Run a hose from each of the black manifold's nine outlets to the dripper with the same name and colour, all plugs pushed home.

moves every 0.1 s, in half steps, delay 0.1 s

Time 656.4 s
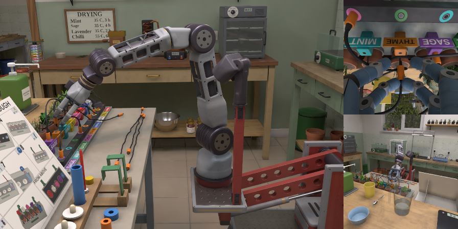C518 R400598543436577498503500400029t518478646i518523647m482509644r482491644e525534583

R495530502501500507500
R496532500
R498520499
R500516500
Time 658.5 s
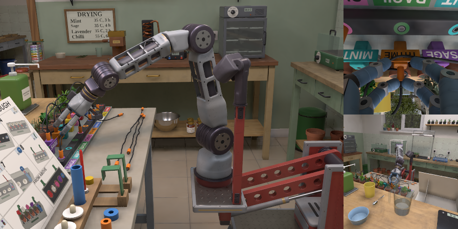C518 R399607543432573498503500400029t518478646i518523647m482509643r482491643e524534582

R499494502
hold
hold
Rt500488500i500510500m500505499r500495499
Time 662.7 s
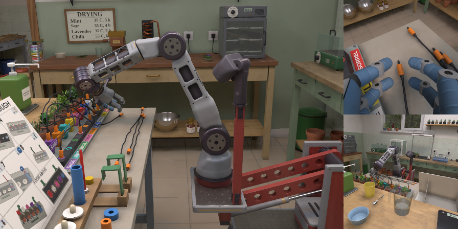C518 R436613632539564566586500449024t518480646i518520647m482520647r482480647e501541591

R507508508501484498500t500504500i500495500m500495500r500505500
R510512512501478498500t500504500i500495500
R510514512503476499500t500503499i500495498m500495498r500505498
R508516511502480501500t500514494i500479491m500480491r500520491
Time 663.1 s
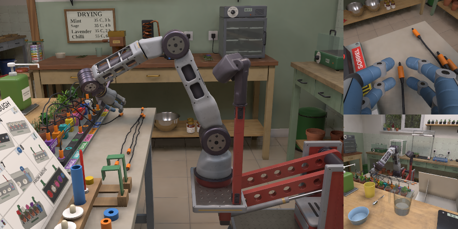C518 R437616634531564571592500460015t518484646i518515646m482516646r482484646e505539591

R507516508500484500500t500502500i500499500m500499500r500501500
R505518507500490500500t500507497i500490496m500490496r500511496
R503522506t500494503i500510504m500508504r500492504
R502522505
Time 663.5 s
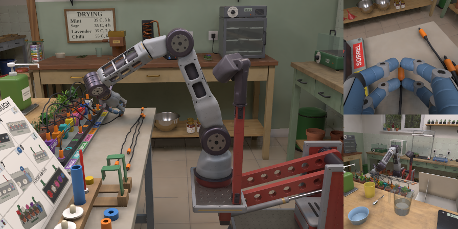C518 R438619636525563573595500468000t518490644i518506643m482508643r482493643e508538591

R501518503t500495503
R502510501
R500506500
hold
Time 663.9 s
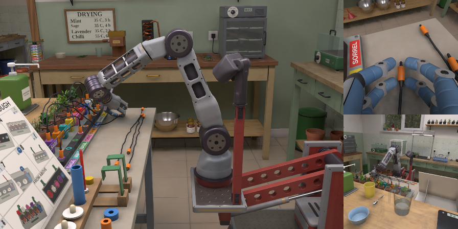C518 R438621636525563573595500468013t518485647i518515646m482514646r482486646e507539591

Rm500501501
Rm500501501
Rt500492500i500508500m500490498r500509498
Rm500481491r500519491
hold
Rr500513492
Rm500486493r500513493
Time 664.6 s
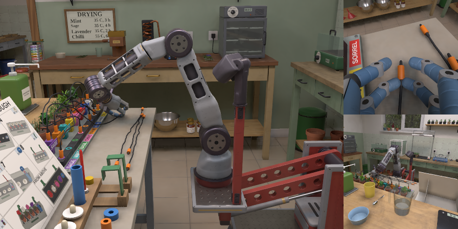C518 R438622636525563573595500468027t518478647i518521646m482509645r482492644e507539591

hold
Rm500487493
hold
hold
Rm499487494
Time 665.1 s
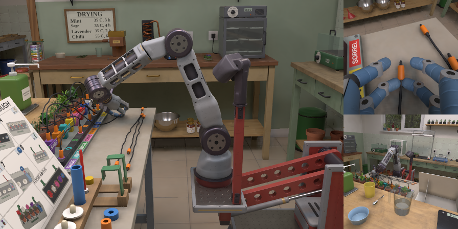C518 R438622636525563573595500468029t518478647i518523646m482509644r482492644e507539591

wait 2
R500486500
R500468496499500502500
R500444487493506510500
R499432477485514519500
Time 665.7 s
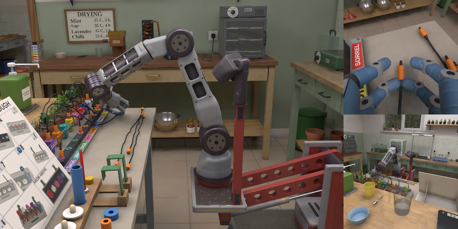C518 R438618635525564573595501467029t518478647i518523646m482509644r482492644e508538591

R501428464477524535500
R500432453469532545500
R499440443465536549500
R494450435464536551500
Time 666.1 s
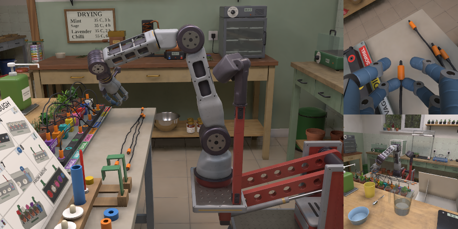C518 R438604627518581556585516450029t518478647i518523646m482509644r482492644e518535592

R493460428464536551500
R490466425464534551500
R486476420464534551500
R482482418464534551500
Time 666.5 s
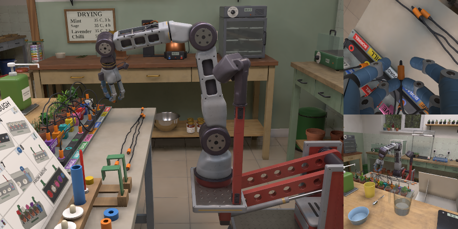C518 R436597612497594533561527426029t518477647i518523646m482509644r482492644e530533592

R478492418464536551500
R473500418464536551500
R467512417464534551500
R460522422464534551500
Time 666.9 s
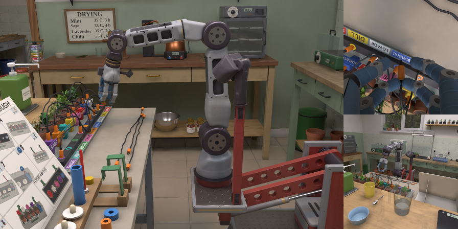C518 R430596595469594514531523408029t518477647i518523646m482509644r482492644e542532592

R453534434465532549500
R448544448469530545500
R456544468475522534500
R466538482481516526500
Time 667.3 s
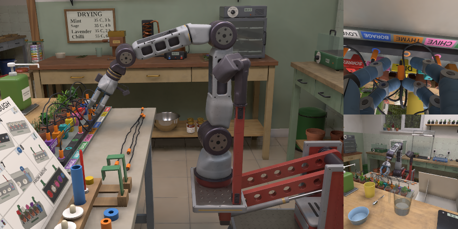C518 R419603581441580503502506400029t518477647i518523646m482509644r482492644e548532592

R482522495490508515500
R492510498
hold
hold
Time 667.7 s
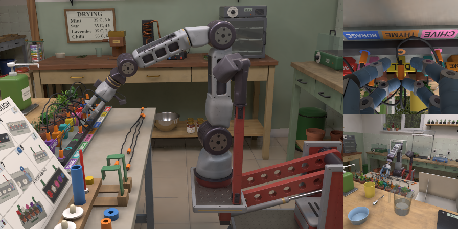C518 R416606581436576502498501400029t518477647i518523646m482509644r482492644e547532592

hold
R502516501500500504500
R504530502500500509500
R504532502
R502522501
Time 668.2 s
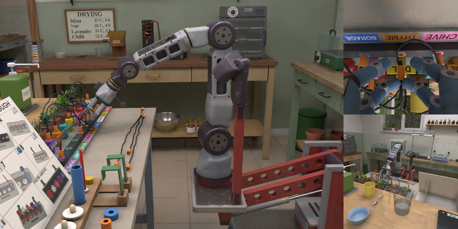C518 R416609581433575502498501400029t518477647i518523646m482509644r482492644e547532592

R500516500
R500514500
hold
R500508500
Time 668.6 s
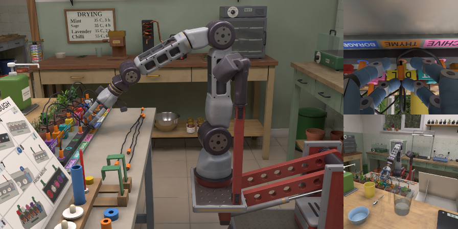C518 R416612581432573502498501400029t518477647i518523646m482509644r482492644e547532592

hold
hold
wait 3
R500506500
R498498499
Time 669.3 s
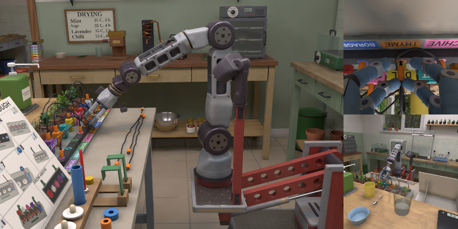C518 R416612581432573502498501400029t518477647i518523646m482509644r482492644e547532592

R498488499
R497480501
R499478502
R500488500
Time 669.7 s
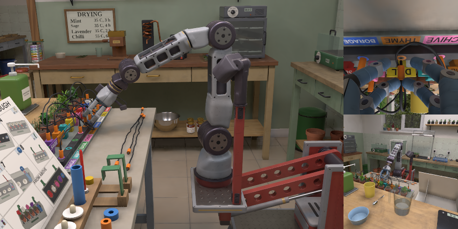C518 R416609581433574502498501400029t518477647i518523646m482509644r482492644e547532592

hold
hold
hold
hold
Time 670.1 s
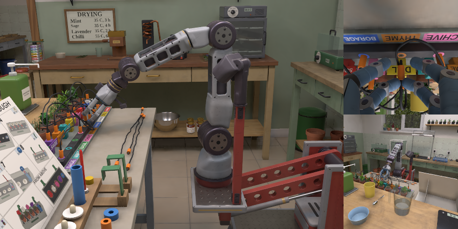C518 R416609581433574502498501400029t518477647i518523646m482509644r482492644e547532592

R500504500499500506500
R500510500497500510500
R500516500
R500516500
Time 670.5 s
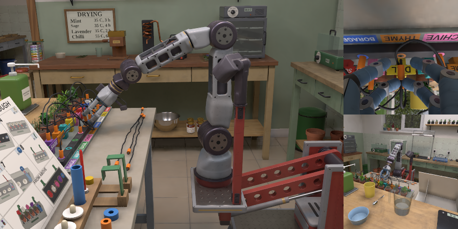C518 R416610581430571501498500400029t518477647i518523646m482509644r482492644e548532592

R500516500
R500514500
R500510500
hold
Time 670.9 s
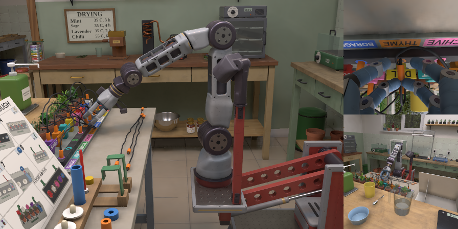C518 R416612581429571501498500400029t518477647i518523646m482509644r482492644e547532592

hold
hold
R500510500
R500516500
R503524499
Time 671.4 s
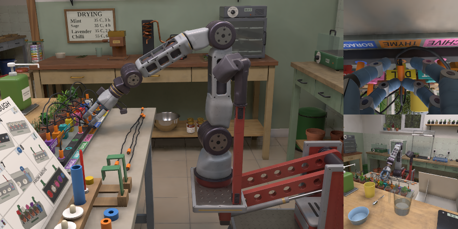C518 R416613581429570501498499400029t518477647i518523646m482509644r482492644e547532592

R503528499
R500524500
R500520500
R500514500
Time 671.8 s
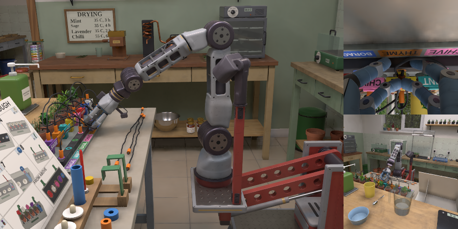C518 R416617581429571501498500400029t518477647i518523646m482506643r482495642e545532592

hold
hold
hold
hold
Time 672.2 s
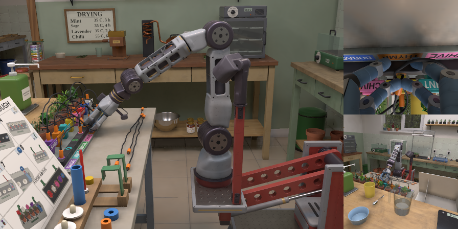C518 R416619581430571501498500400029t518478647i518523646m482506643r482495642e544532592

hold
hold
hold
Rm500512504r500487504
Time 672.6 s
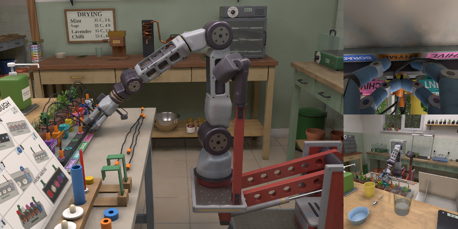C518 R416619581430571501498500400029t518478647i518523646m482506643r482495642e544532592

hold
Rr500488504
hold
hold
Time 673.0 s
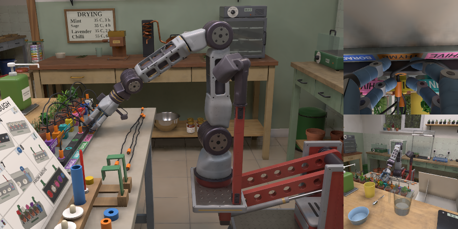C518 R416619581430571501498500400029t518478647i518522646m482517647r482485646e544532592

hold
hold
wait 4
R495494504500502491500
R494488508500502479500
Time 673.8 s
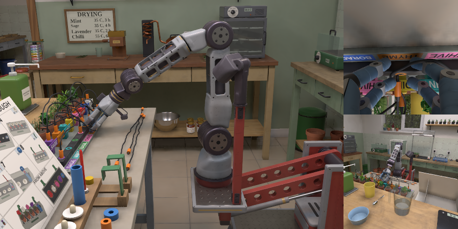C518 R416619581430571501498500400029t518477647i518522646m482518647r482484646e544532592

R489482508498500470500
R487478507497500462500
R486476504497500458500
R486474504497500458500
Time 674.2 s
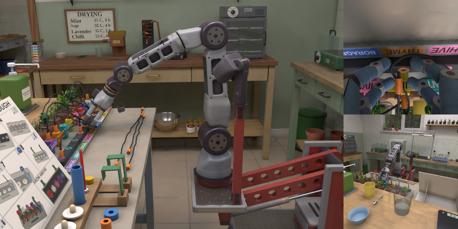C518 R415615582447585501497499400029t518478647i518522646m482518647r482482647e536532591

R486476501498500461500
R484480501500500462500
R487484500499500468500
R491488500499500477500
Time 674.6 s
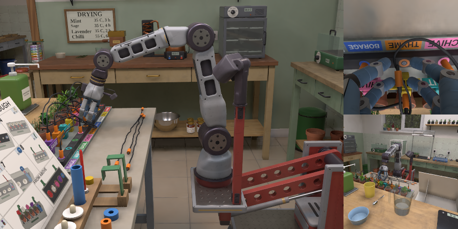C518 R413611582469595500497499400029t518478647i518522646m482518647r482482647e525534590

R497492501499500488500
R499498502500500496500
hold
hold
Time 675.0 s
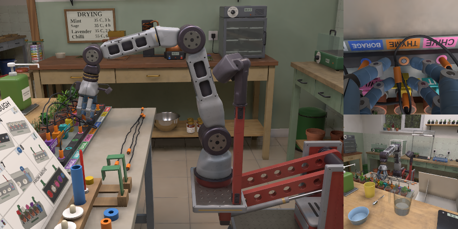C518 R412609582480598499497499400029t518478647i518522646m482518647r482482647e518535590

hold
R500492500506496489500
R501486503510492481500
R501484503513490475500
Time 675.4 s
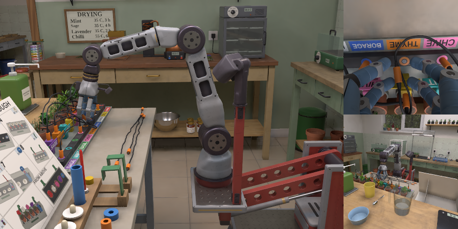C518 R412609583482598500498500400029t518477647i518522646m482518647r482482647e517535590

R501484503512490477500
R499490502510494485500
hold
R502498501
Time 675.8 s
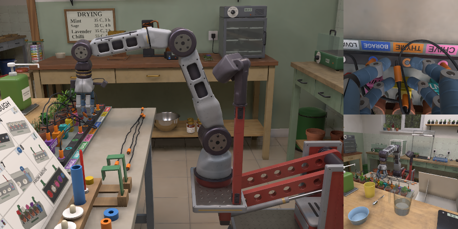C518 R413606583496600508504508400029t518478647i518522646m482518647r482482647e509538588

hold
hold
hold
hold
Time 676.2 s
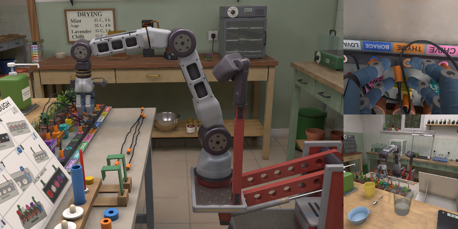C518 R413606584496600508504508400029t518478647i518522646m482518647r482482647e509538588

Rm500494500r500507500
hold
Rm500494500r500506500
hold
Rm500497499r500502499
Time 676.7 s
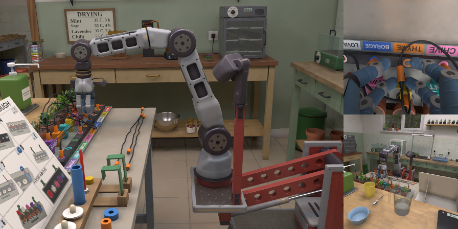C518 R413606584496600508504508400029t518477647i518522646m482513647r482487647e509538588

Rm500496499r500504499
Rm500494498r500505498
Rm500493498r500506498
Rm500493497r500507498
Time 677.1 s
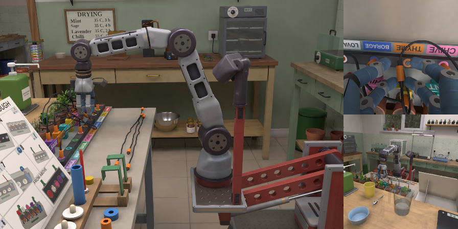C518 R413606584496600508504508400029t518477647i518522646m482512647r482488647e509538588

Rm500493497r500507498
hold
hold
R511496501500494496500
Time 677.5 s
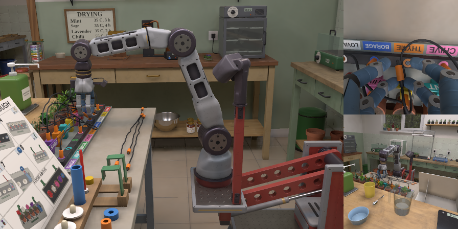C518 R413606584496600508504508400029t518478647i518522646m482511646r482488647e509538588

R525492504503488490500
R542486511507482483500
R554484517509478478500
R558482526510474476500
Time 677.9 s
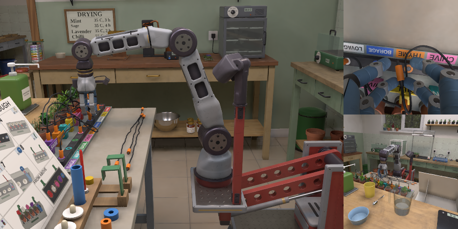C518 R417604585502599510512510401029t518478647i518522646m482511646r482488647e510537588

R558484535510474476500
R556490543510474476500
R552496550509474475500
R545500556509474475500
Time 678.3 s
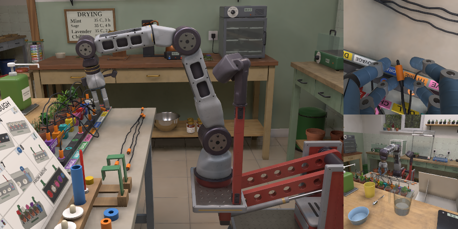C518 R429601591515597518531513406029t518478647i518522646m482511646r482488647e514536589

R539504559511474474500
R530510563511474474500
R524514565510474476500
R517522566510474476500
